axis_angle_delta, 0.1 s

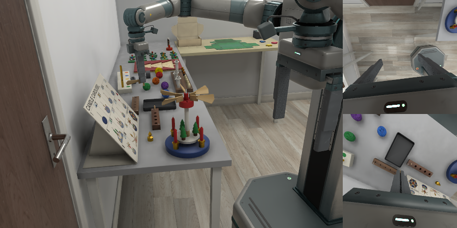R 637 -313 151, -4 0 -100, -22 97 0, 2. L 414 441 260, 0 0 -100, 0 -100 0, 128. Base. Camera 766 892 541, -18 -89 -42, -97 22 -4

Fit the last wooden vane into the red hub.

right position: -1.6 5.9 2.8; rotation: 0.05 -0.01 1.00 9.5; gripper: 0.0
left position: 0.0 0.0 0.0; rotation: 0.11 -0.99 -0.05 0.1
base: 0.0 0.0 0.0
